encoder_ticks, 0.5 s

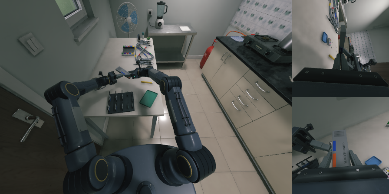R joints -11 76 -10 40 70 46 86, 763 74 140, 43 82 -38, 86 -50 -11, 55. L joints 12 61 1 63 80 48 126, 742 127 146, 61 -76 -23, -9 -36 93, 2. Torso joints 476. Camera 50 -8 702, 61 -7 -79, -11 -99 0
1924,2911,1930,2504,2845,2570,3026,55,2179,2742,2060,2769,2953,2596,3487,2,476

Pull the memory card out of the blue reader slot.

1927,2908,1938,2515,2856,2549,3010,45,2187,2728,2064,2794,2958,2597,3472,0,476
